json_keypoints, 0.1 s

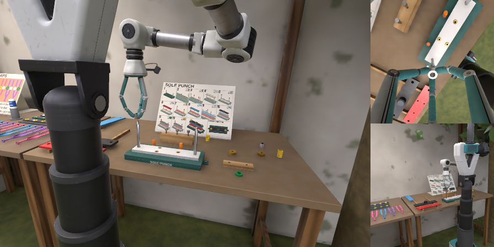R 322 25 171, 0 0 -100, -100 -4 0, 15, tips 0 -13 199, 12 8 199, -13 7 199. Base. Camera -311 -327 351, 93 23 -29, 25 -97 4
{"arm": {"points": [321.7, 25.4, 290.7, 339.7, 25.9, 170.7, 304.3, 24.5, 170.6], "thumb": [0.0, -12.8, 198.6], "index": [12.4, 8.0, 198.7], "middle": [-13.1, 7.1, 199.3]}, "base": [0.0, 0.0, 0.000]}

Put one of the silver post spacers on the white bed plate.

{"arm": {"points": [322.8, 24.3, 284.8, 333.3, 24.5, 164.9, 312.8, 23.7, 164.8], "thumb": [0.0, 0.1, 194.6], "index": [-4.0, -0.5, 192.0], "middle": [5.1, -3.4, 191.9]}, "base": [0.0, 0.1, 0.000]}
